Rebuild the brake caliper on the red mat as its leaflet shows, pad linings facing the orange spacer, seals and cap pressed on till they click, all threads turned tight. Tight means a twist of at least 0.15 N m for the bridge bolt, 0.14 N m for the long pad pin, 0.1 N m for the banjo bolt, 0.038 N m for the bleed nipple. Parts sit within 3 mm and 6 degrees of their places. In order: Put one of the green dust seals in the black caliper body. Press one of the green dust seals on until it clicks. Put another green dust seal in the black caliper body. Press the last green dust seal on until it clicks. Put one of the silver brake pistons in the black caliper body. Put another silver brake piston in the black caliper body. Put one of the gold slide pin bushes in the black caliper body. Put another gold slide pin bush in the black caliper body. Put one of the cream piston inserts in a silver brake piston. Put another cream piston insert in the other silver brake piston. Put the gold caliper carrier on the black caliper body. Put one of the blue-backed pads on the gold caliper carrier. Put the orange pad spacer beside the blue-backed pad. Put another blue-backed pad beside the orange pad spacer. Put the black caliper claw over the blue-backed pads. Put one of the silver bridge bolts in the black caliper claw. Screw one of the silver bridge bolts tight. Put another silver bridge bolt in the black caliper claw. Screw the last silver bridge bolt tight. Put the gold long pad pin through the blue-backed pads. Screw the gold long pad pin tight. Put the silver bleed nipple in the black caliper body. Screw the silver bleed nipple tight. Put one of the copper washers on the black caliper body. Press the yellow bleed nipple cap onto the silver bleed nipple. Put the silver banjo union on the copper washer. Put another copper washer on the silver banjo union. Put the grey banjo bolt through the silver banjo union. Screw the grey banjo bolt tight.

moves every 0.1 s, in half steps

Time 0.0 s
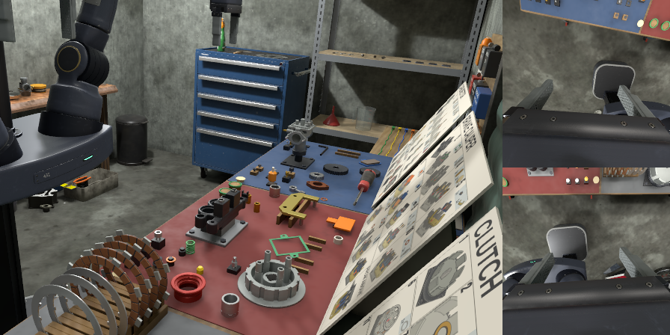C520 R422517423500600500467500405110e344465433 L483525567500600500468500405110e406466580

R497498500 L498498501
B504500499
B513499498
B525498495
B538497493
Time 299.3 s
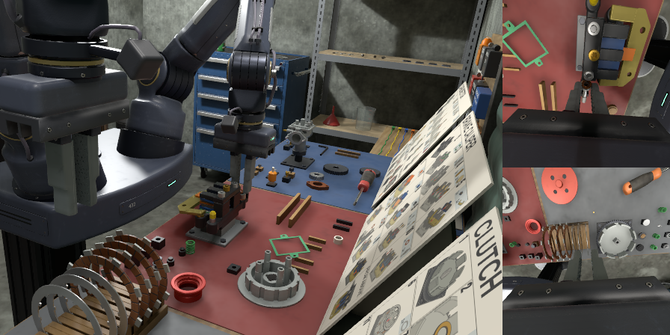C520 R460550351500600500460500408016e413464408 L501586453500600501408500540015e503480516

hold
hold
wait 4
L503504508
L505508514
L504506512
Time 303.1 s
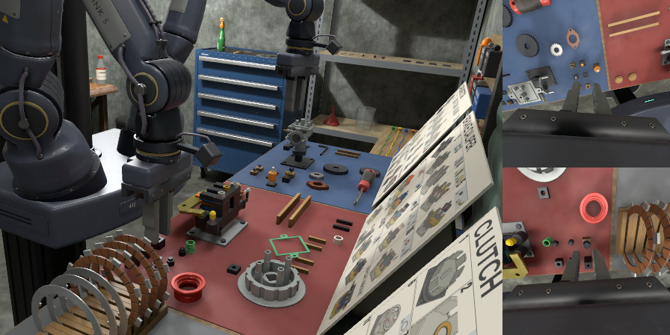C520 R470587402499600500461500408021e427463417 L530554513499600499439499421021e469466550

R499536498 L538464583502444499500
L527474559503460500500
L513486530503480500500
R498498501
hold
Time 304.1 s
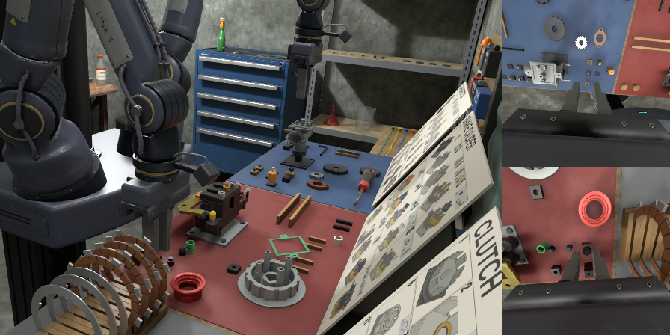C520 R470593401500600500460500408021e434466417 L535550523500600500460500408021e466466551

R499524498500504500500
hold
hold
hold
R498500501500500500486 L498498501
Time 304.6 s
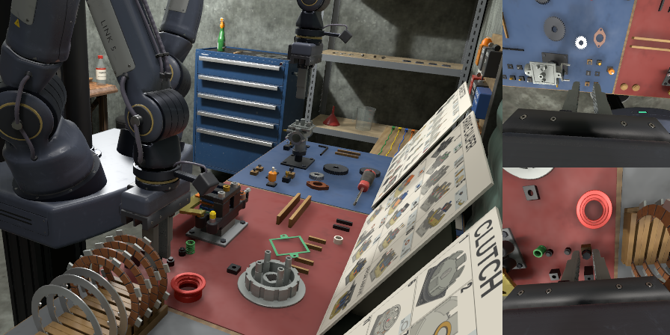C520 R470596401500600500459500409021e438467416 L535550523500600500460500408021e466466551

hold
hold
hold
hold
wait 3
R497470500
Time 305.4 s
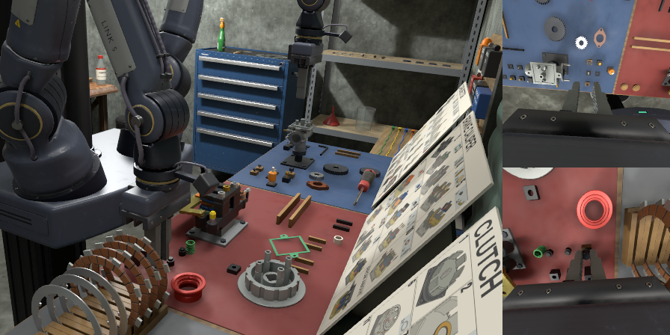C520 R470596401500600500459500409012e438467416 L535549523500600500460500408021e466466551

R500440503500494500500
R507416517500468500500
R517414532500436500500
R524436542498410501500
R530460550498394501500
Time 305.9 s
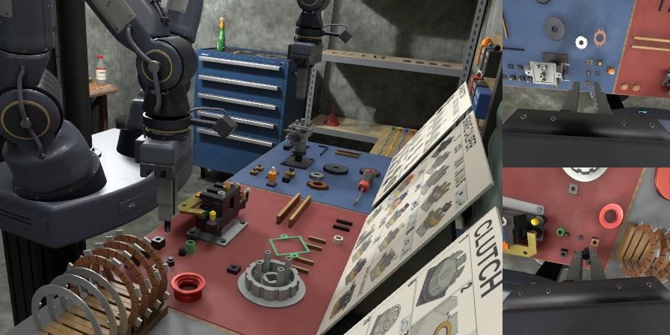C520 R473578406501600500490500400012e420462416 L535549523500600500460500408021e466466551

R532474556500388500500
R532480556500388500500
R531482554500386500500
R531482554500386500500e520502508
R531482554500386500500
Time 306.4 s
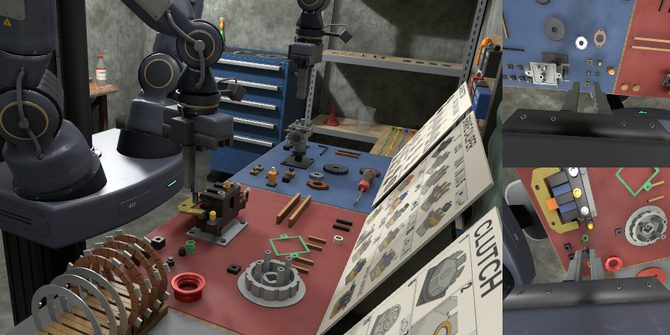C520 R482572420500600500582500442012e423463416 L535549523500600500460500408021e466466551

R529486555500388500500
R531490554500388500500
R529492553500388500500
R529496553503388500500
R531498554503388500500
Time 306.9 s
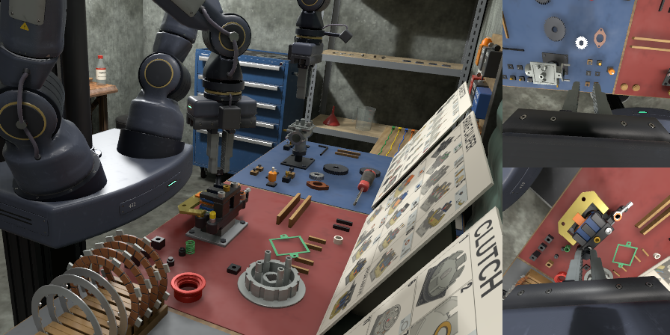C520 R491569437500600500586500552012e431465417 L535549523500600500460500408021e466466551

R531498554500388500500e542512507
R531500554499388498500e541512510
R529510555502388499500e548518506
R527522549502396499500e553522502
R518538533502426499500e549522505
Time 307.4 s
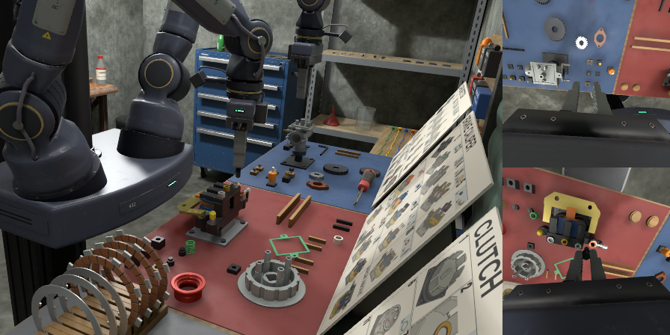C520 R500572451500600500499500600012e444469418 L535549524500600500460500408021e466466551

R510546518500460500500
R502532506500484500500
hold
hold
R497498500
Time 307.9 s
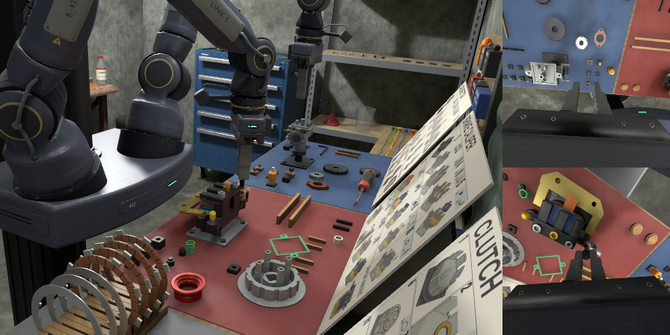C520 R501578454500600500481500598012e450472419 L535549524500600500460500408021e466466551

hold
hold
R496498498
hold
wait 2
R499502498
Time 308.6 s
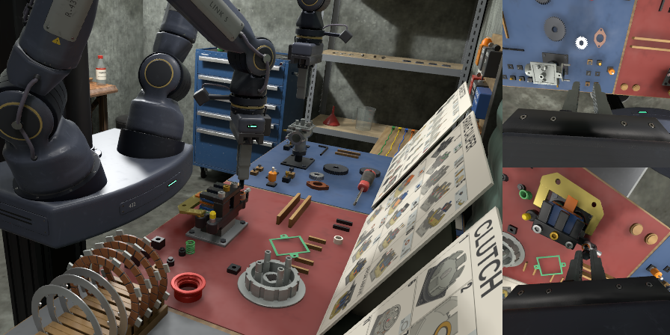C520 R501578453500600500481500598012e449472419 L535549524500600500460500408021e466466551

R499506498
R497510500
R497510500
R497510500
R497510500
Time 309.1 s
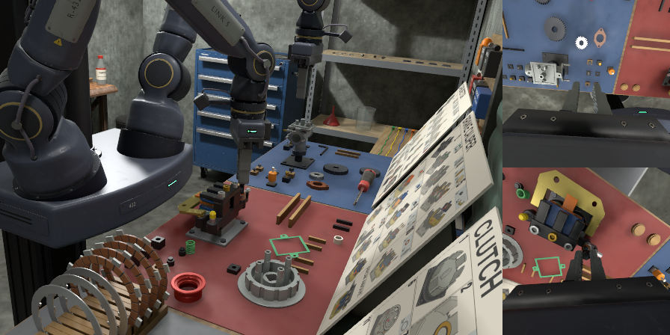C520 R501580453500600500481500598012e451472420 L535549524500600500460500408021e466466551

R496514498
R497498500
hold
hold
hold
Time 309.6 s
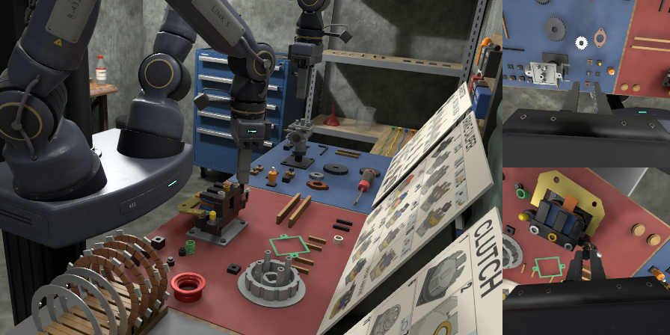C520 R501580453500600500481500598012e451472420 L535549524500600500460500408021e466466551

hold
hold
R497494500502498499500
R497488500
hold
hold
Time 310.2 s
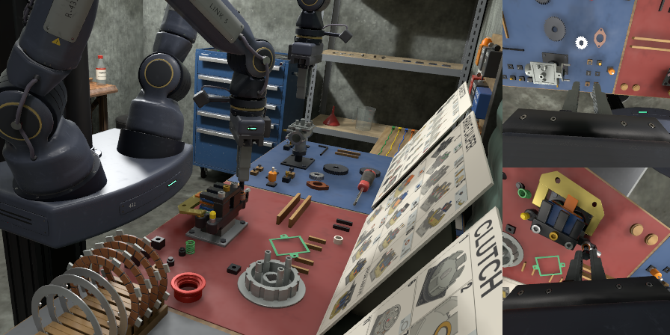C520 R501579453500600500480500598012e450472419 L535549524500600500460500408021e466466551

R499498498
hold
R497498500
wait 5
R497502500
R497508500
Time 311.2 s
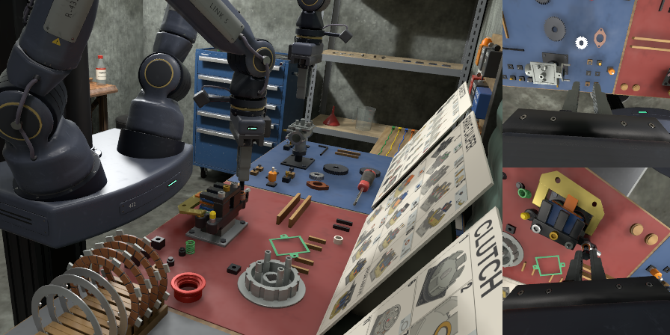C520 R501579453500600500481500598012e450472419 L535549524500600500460500408021e466466551

R497512500
R499510498
R499510498
R497510500
R497510500
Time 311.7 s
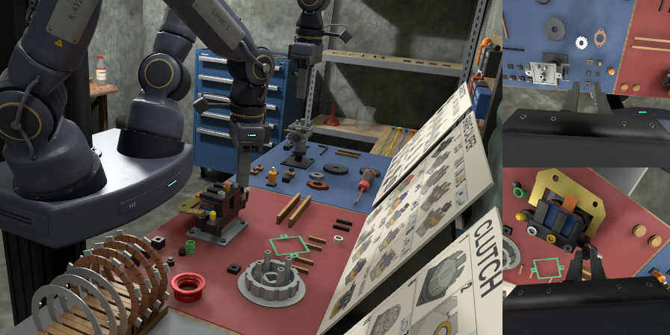C520 R501582453500600500481500598012e452473419 L535549524500600500460500408021e466466551

R497510500
R497510500
hold
hold
hold
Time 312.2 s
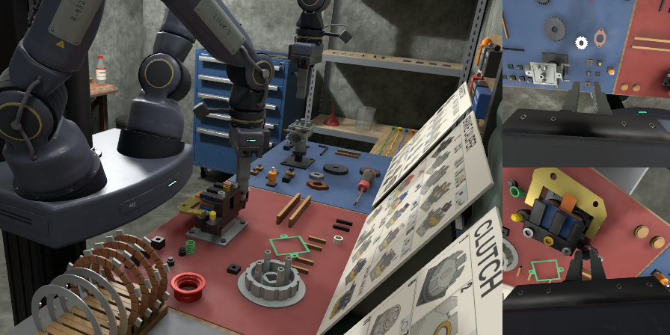C520 R501584453500600500481500598012e453474420 L535550524500600500460500408021e466466551

R497498500500510500500
R497498500500550500500
R497498500500594500500
R497498500500616500500e490488541
R497498500500620500500
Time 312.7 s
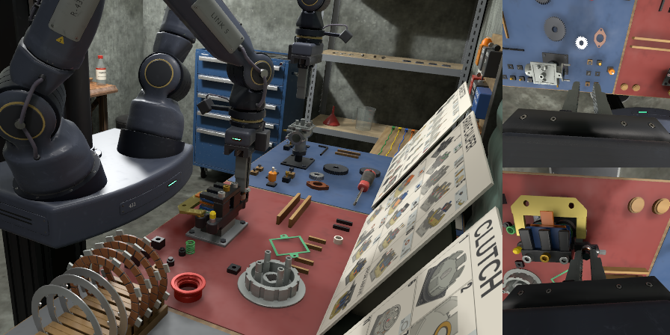C520 R501584453500600500538500592012e451472425 L535549524500600500460500408021e466466551

R497498500500620500500
R497498500500618500500e489492544
R497498500500620500500
R496498498500620500500
R496498498500620500500e490498548
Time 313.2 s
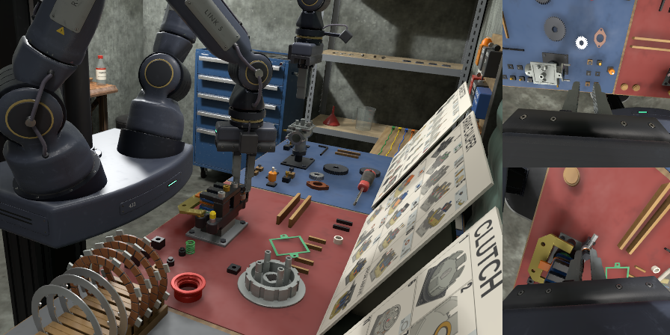C520 R501584453500600500600500506012e448470437 L535550524500600500460500408021e466466551

R496498498500620500500
R496498498500620500500
R496498498500622500500e492504552
R496498498500620500500
R496498498500618500500
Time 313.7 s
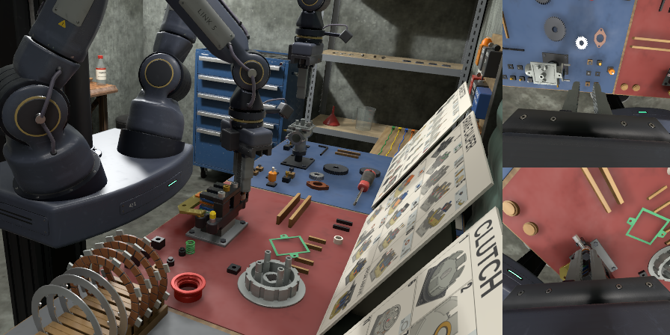C520 R501585453500600500549500413012e446470450 L535549524500600500460500408021e466466551

R496498498500620500500e491512557
R496498498500622500500
R496498498500620500500
R496498498500618500500e494520558
R496498498500620500500
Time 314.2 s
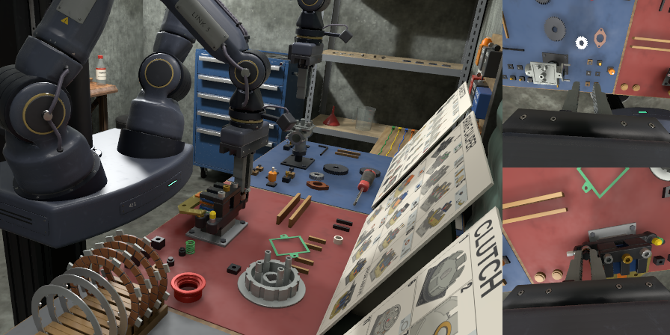C520 R501585453500600500442500418012e443474465 L535549524500600500460500408021e466465551

R496498498500620500500
R496498498500618500500e494532558
R496498498500618500500
R496498498500618500500
R496498498500620500500e499540554
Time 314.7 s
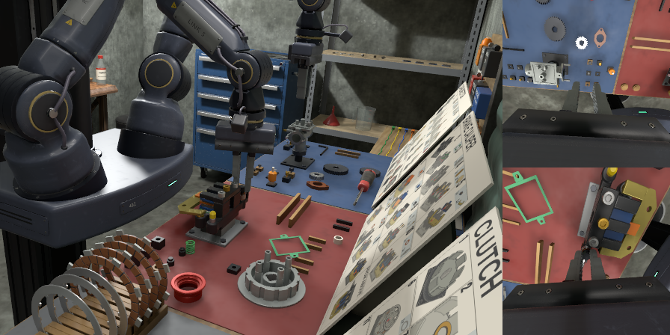C520 R501585453500600500401500517012e442482480 L535550524500600500460500408021e466466551

R496498498500618500500
R496498498500620500500
R496498498500618500500e501544540
R496498498500618500500
R496498498500618500500e502548538
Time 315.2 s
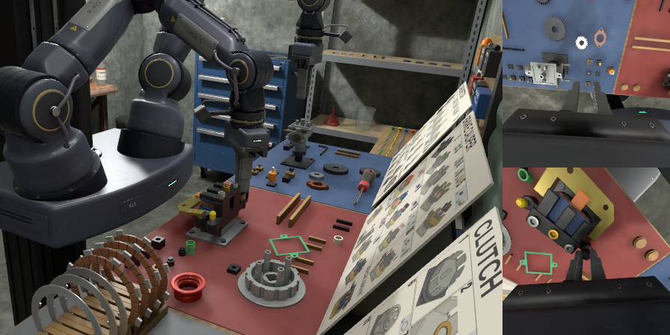C520 R501585454501600501471500596012e441493492 L535550524500600500460500408021e466466551

R496498498500612500500
R496498498498568501500
R496498498498524501500
hold
hold
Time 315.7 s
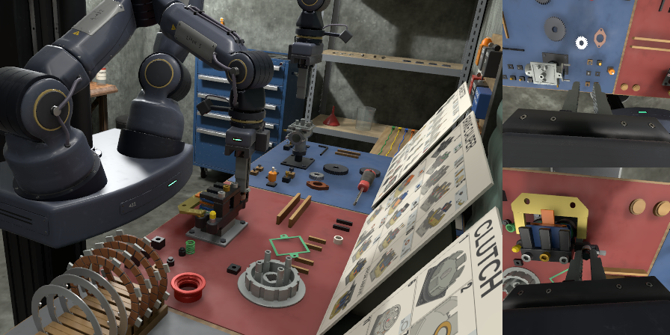C520 R501585454501600500525500597012e441499497 L535549524500600500460500408021e466466551

R496498498500500500510
R496498498500500500506
hold
hold
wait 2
R499500498500492500500
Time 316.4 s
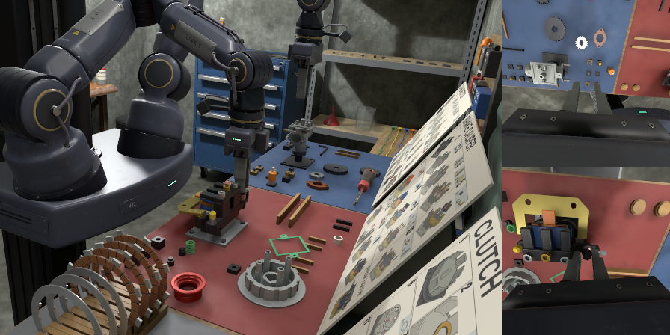C520 R501584453500600500525500597018e441499497 L535550524500600500460500408021e466466551

R499500498500454500500
R497498500500412500500e500472478
R497498500500390500500
R499498498500386500500
R499498498500388500500e502462464
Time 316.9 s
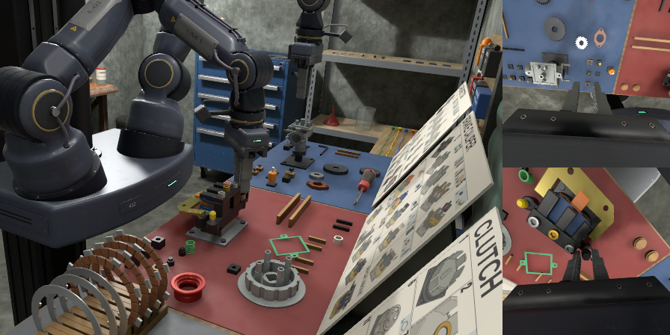C520 R501585453500600500452500588018e442491490 L535550524500600500460500408021e466466551

R497498500500388500500
R497500500500388500500
R497500500500388500500e501464456
R497498500500386500500
R497498500500386500500
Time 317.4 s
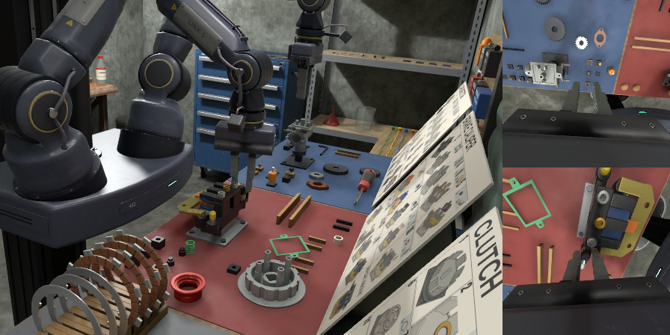C520 R501585453500600500400500501018e442481479 L535550524500600500460500408021e466466551

R497498500502390499500e504470453
R497498500500390500500
R497498500500390500500
R499498498500390500500
R499498498500390500500
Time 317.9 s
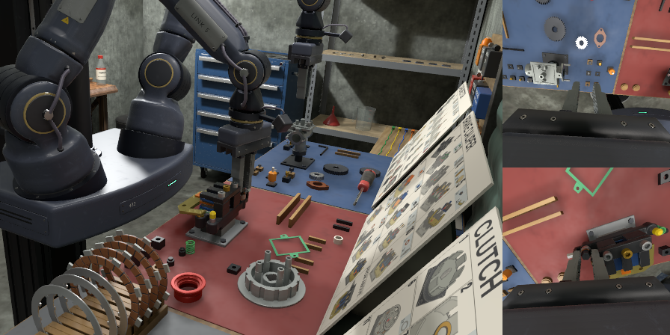C520 R501585453500600500448500414018e444474464 L535550524500600500460500408021e466466551

R497498500500388500500e507486451
R497498500500386500500
R497498500500388500500
R499498498500390500500
R497500500500388500500e508494455
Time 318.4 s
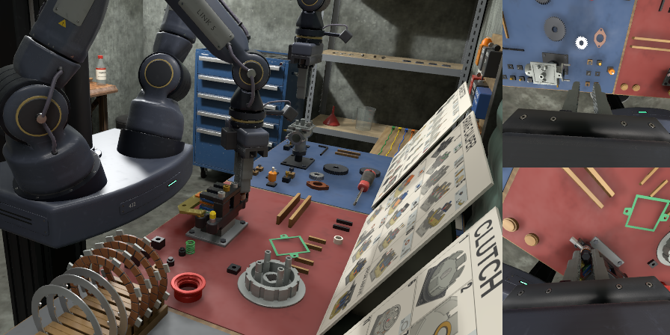C520 R501585453500600500549500413018e446470450 L535549524500600500460500408021e466466551

R497500500500390500500
R497498500500390500500
R497498500502388499500
R497498500502390499500e509500460
R497500500500390500500
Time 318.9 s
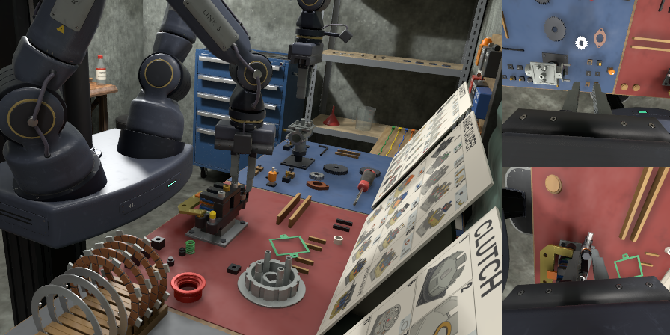C520 R501585453500600500600500498018e448470438 L535549523500600500460500408021e466466551

R497500500499388498500
R499498498499386498500
R499498498500388500500
R497498500500388500500e511508463
R497498500500398500489
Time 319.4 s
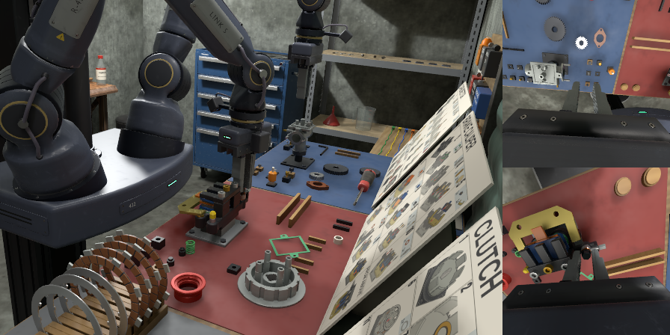C520 R501585453500600500550500586018e451472427 L535549523500600500460500408021e466466551

R497500500500438500500
R497500500500476500500
hold
R497498500
hold
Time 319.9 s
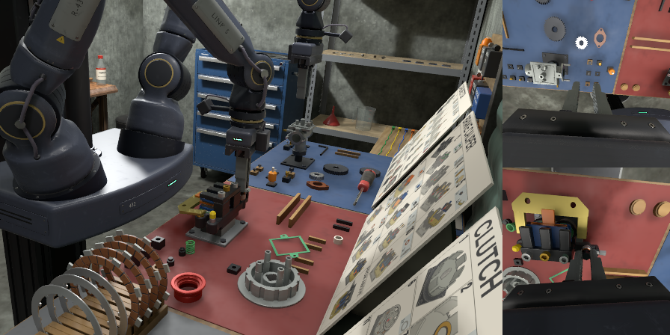C520 R501585453500600500524500597012e452472424 L535550524500600500460500408021e466465551

R497498500502508499500
R497498500502548499500
R497500500500588500500
R497500500500608500500e491492543
R497500500500612500500
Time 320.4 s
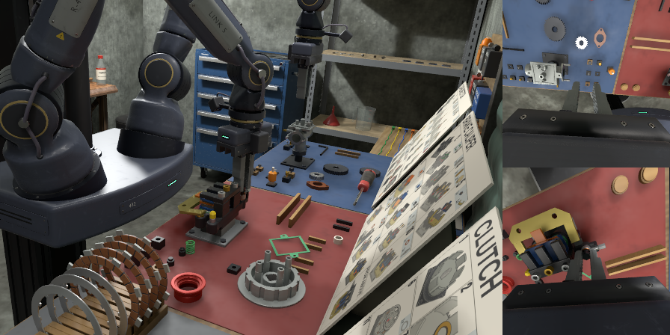C520 R501585453500600500571499571012e450471429 L535549524500600500460500408021e466465551

R497500500500614500500
R497500500500610500500
R496500498501612502500e490498546
R496500498501612502500
R496500498500610500500
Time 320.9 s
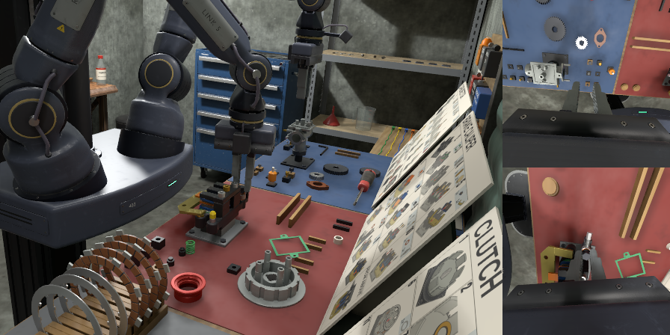C520 R501585453500600501599500483012e448470441 L535550524500600500460500408021e466466551

R496500498500610500500
R496500498500612500500
R496500498498612501500e493506556
R496500498501610502500
R496500498500614500500
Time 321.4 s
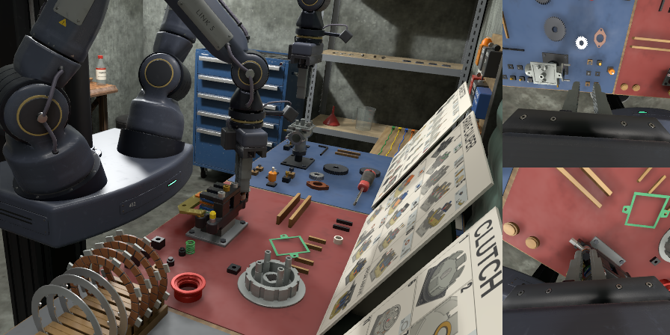C520 R501585453500600500525500403012e445471454 L535549524500600500460500408021e466465551

R496500498500612500500e493516556
R496500498500610500500
R496500498500612500500
R496500498501612502500
R496500498501612502500e496528557
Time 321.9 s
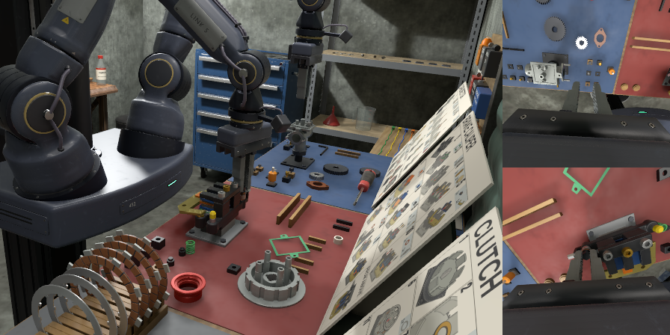C520 R501585453501600500429501430012e443475468 L535550524500600500460500408021e466466551

R496500498500612500500
R496500498498614501500
R496500498498610501500
R496500498500612500500e498538553
R496500498500612500500
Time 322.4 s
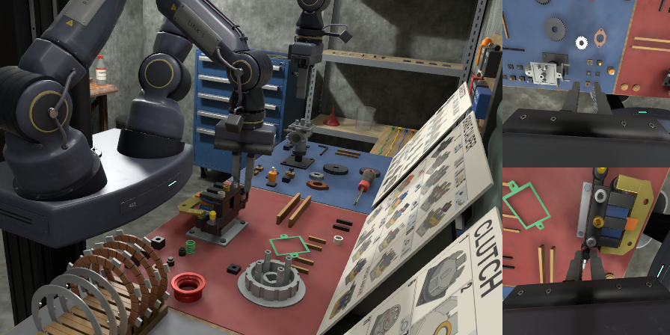C520 R501585453500600500404500526012e442484482 L535549524500600500460500408021e466466551

R496500498500612500500
R496500498500610500500
R496500498498612501500e503544542
R496500498498612501500
R496500498500610500500e502546535
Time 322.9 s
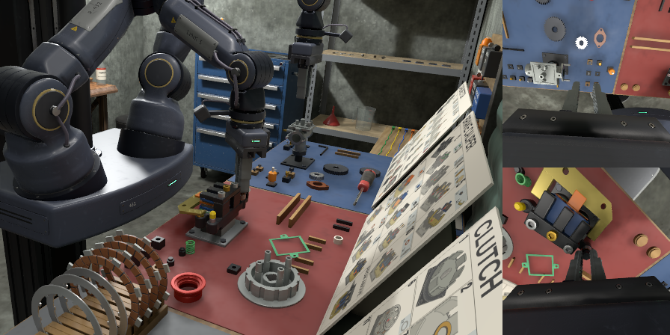C520 R501585454500600500476500597012e441494493 L535549524500600500460500408021e466465551

R496500498500602500500
R496500498500566500500
hold
hold
R496500498500500500500
R496500498500500500510
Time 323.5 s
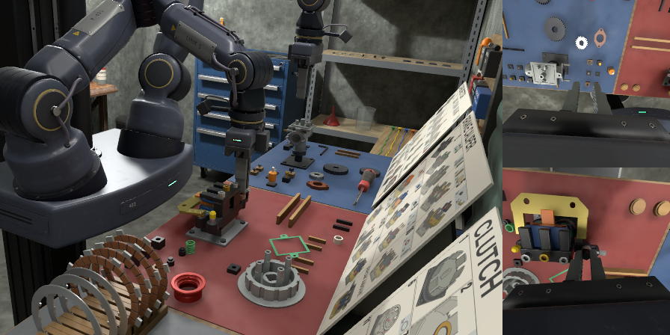C520 R501585454501600500525500597012e442499497 L535550524500600500460500408021e466466551

R496500498498500501506
R496500498498492501500
R499500498500452500500
R498500497501410502500e503470476
R499498498500390500500
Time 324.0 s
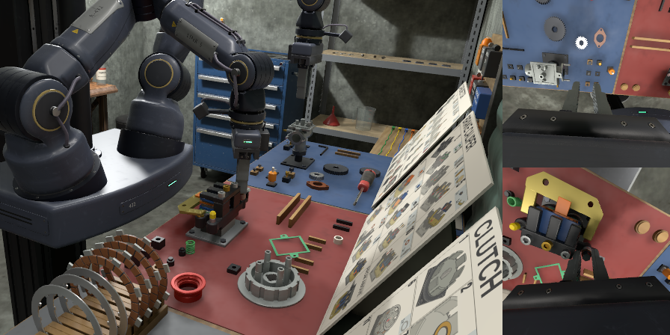C520 R501585453500600500480500598018e442496494 L535550524500600500460500408021e466466551

R499498498500388500500
R497498500500390500500e500462466
R497498500502390499500
R497498500500388500500e501464460
R499498498500388500500
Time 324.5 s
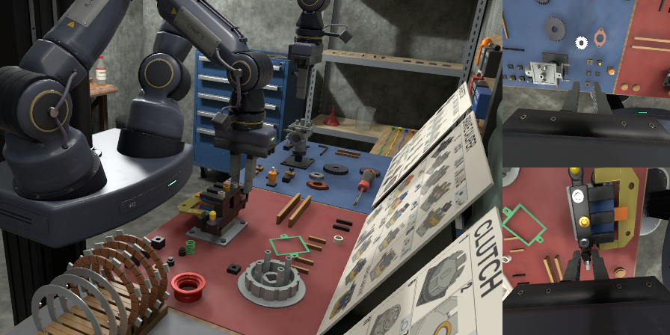C520 R501585453500600500406500533018e442485484 L535550524500600500460500408021e466466551

R498498501500388500500e504468456
R497498500500388500500
R497498500500388500500
R499498498500388500500e506472449
R497498500500388500500
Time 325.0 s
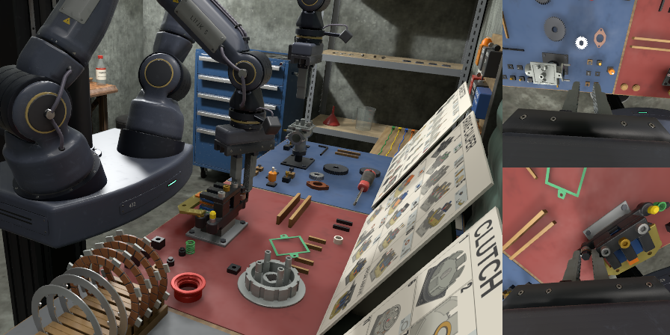C520 R501585453500600500425500434018e443477471 L535549524500600500460500408021e466466551

R497498500500390500500
R497498500500390500500e507482451
R497500500500390500500
R497500500500386500500
R498498497500388500500e509490450
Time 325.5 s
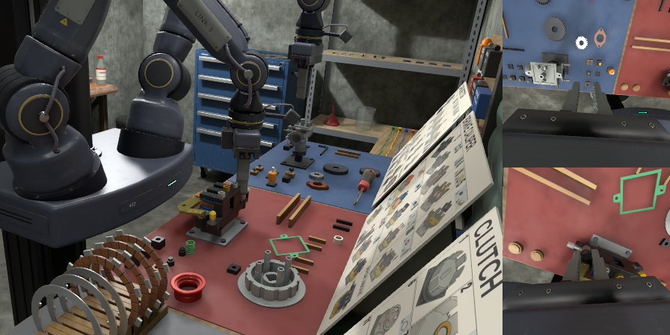C520 R501585453500600500520500402018e445472456 L535550524500600500460500408021e466466551

R499498498500388500500
R497498500500390500500
R497498500500390500500
R497500500500390500500e511498456
R497498500500390500500
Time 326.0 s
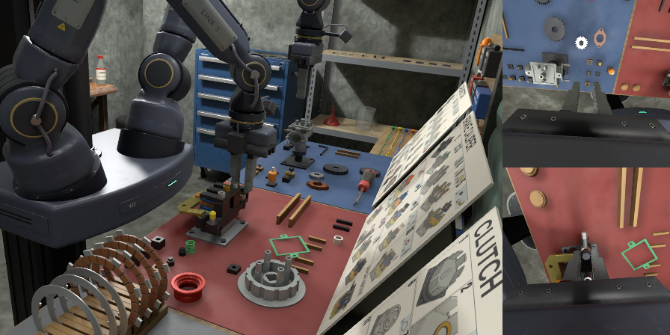C520 R501585453500600500595500468018e448470443 L535549524500600500460500408021e466466551

R497498500500388500500
R499498498500390500500e510502459
R497500500500388500500
R497500500500388500500
R497498500500390500500
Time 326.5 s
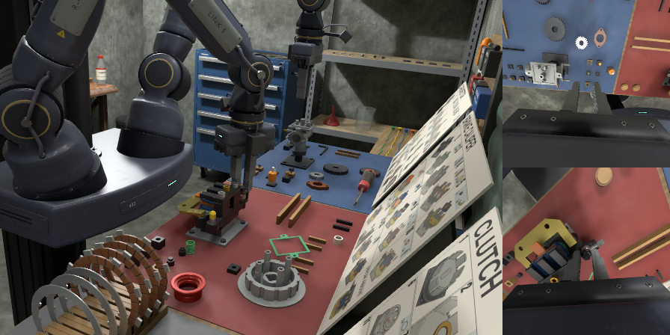C520 R501585453500600500575500566018e450471431 L535550524500600500460500408021e466465551

R497498500500388500500e508508463
R497498500500398500489
R497500500500436500500
hold
hold
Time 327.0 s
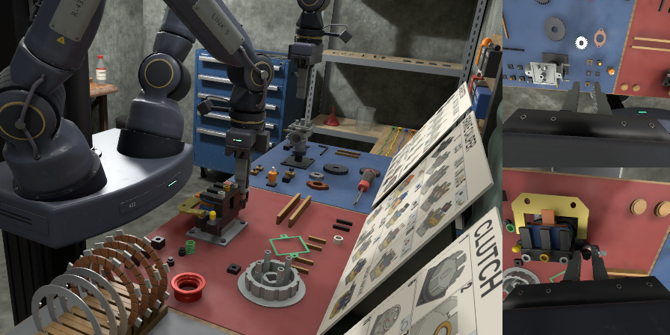C520 R501585453500600500525500597017e452472424 L535549523500600500460500408021e466466551

R497498500
R497498500500500500500
R497498500500508500500
R497498500500546500500
R497498500500588500500e491492533
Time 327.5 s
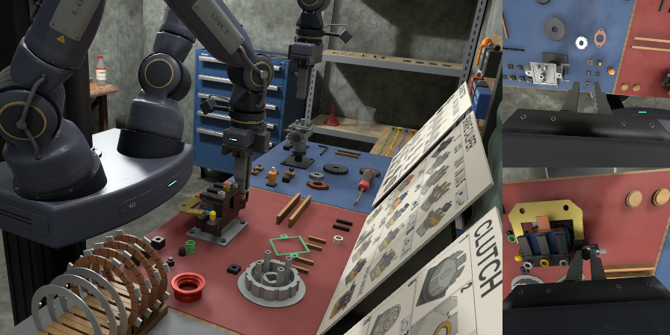C520 R501585453500600500538500593012e452472426 L535549523500600500460500408021e466466551

R496498498500608500500
R496498498500610500500
R496498498500610500500e491494543
R496498498500614500500
R496498498500614500500
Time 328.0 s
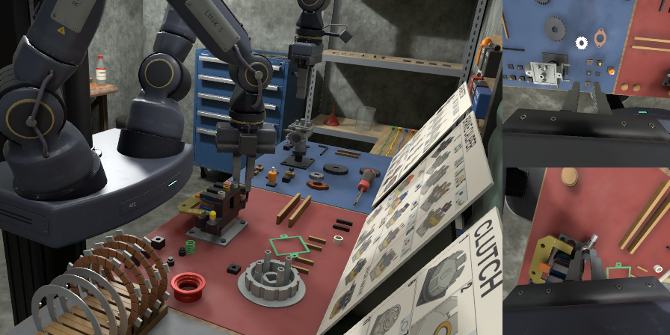C520 R501585453500600500600500503012e449470437 L535549524500600500460500408021e466466551

R496498498500610500500
R496498498498610501500e491500550
R496498498498612501500
R496498498500612500500
R496498498500612500500e491508553
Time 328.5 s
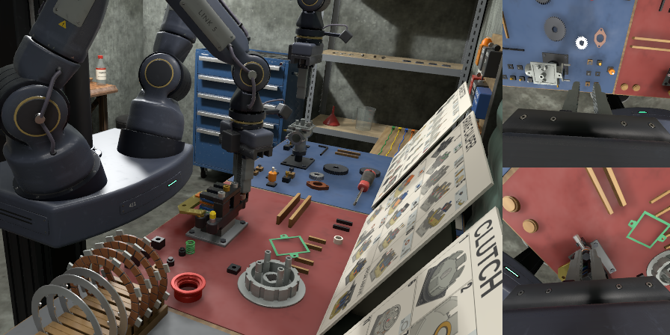C520 R501585453500600501553500416012e446470448 L535550524500600500460500408021e466466551

R496500498500612500500
R496500498498610501500
R496500498498610501500
R496500498500612500500
R496500498500610500500e494520558
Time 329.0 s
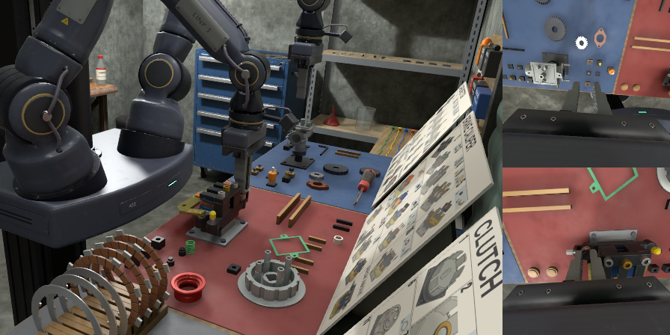C520 R501585453500600500454500411012e444473462 L535549524500600500460500408021e466466551

R496500498500612500500
R496500498498612501500
R496500498498610501500
R496500498500610500500e494534555
R496500498500610500500
